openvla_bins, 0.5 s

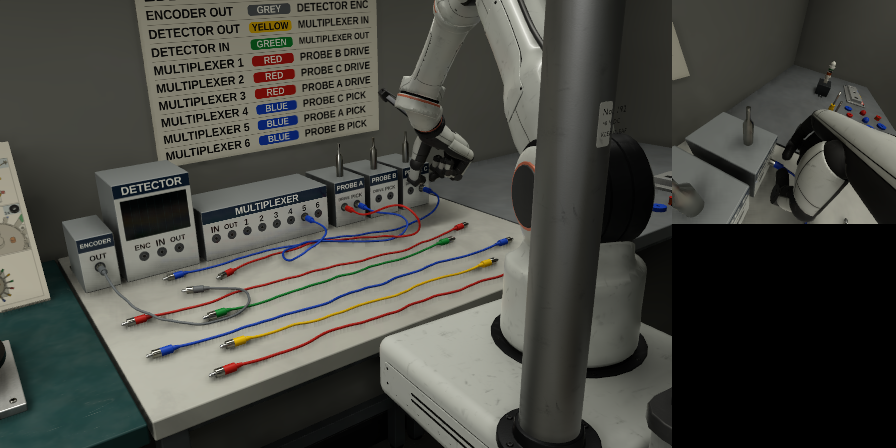R 215 -96 1466, -18 78 61, 80 -24 54, 8, tips 24 46 154, 25 86 157, 9 63 92, -14 59 82, -31 57 74. Base. Camera 482, -4 -94 -34

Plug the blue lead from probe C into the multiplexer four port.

68 145 63 129 130 129 18 128 129 128 128 127 128 127 127 135 128 127 134 128 129 132 128 128 128
